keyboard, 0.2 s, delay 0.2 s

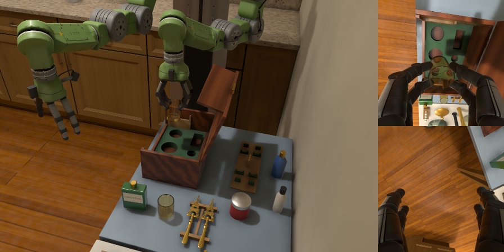R -366 569 749, 0 100 0, 72 0 -70, 126, tips 18 -74 147, 18 74 147, -18 74 147, -18 -74 147. L -27 581 879, 3 99 -11, 99 -5 -16, 28, tips 19 22 146, 18 -22 146, -18 -22 145, -18 22 146. Base. Camera 1570, 2 61 79, 100 -3 0

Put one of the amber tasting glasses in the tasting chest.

L> f32 w17 i1 e1 l2 x15
